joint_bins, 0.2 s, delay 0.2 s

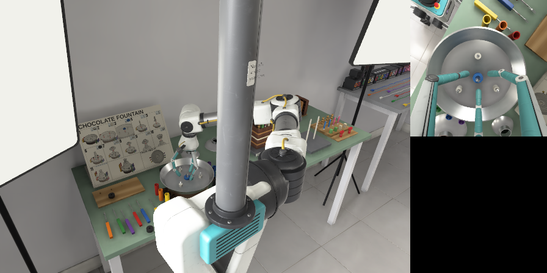R joints 89 57 -102 105 87 -73 50, 571 -298 85, 2 7 -100, 100 -3 2, 52, tips 0 -33 200, 28 16 200, -28 16 199. Torso joints 390. Base. Camera -288 255 907, 68 -52 -52, -60 -80 1

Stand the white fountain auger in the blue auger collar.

136 144 125 133 133 123 57 81 128 128 128 128 128 128 128 128 128 128 128 128 128
